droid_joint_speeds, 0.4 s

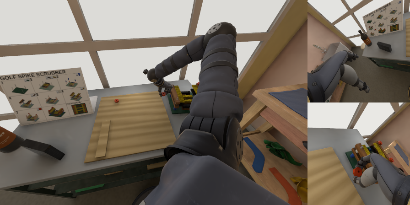R joints -33 118 -1 105 75 -73 136, 400 -568 120, 1 0 -100, -22 -98 0, 25, tips 15 26 124, 24 66 125, 6 66 125, -10 40 58, -21 40 53. L joints 4 118 36 118 110 -79 43, 400 304 462, 0 0 -100, -100 0 0, 96, tips 15 12 123, 21 -106 124, 4 -106 125, -13 -107 122, -28 -104 102. Torso joints 777. Base. Head -52 44. Camera 100 -65 604, 44 -57 -70, -79 -61 0

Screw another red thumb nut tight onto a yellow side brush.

[0.87, -0.01, -0.64, 0.16, 0.48, -0.46, 0.43, 0.90, 0.000, 0.000, 0.000, 0.000, 0.000, 0.000, 0.000, 0.000, 0.000, 0.000, 0.000, 0.000, -0.001, 0.002, -0.003, 0.00, 0.00, 0.00, 0.00, 0.00, 0.00, 0.00, 0.00, 0.000, 0.000, 0.000, 0.000, 0.000, 0.000, 0.000, 0.000, 0.000, 0.000, 0.000, 0.000, 0.000, 0.000, 0.000, 0.000, 0.000, 0.000, 0.000, 0.00, 0.00]
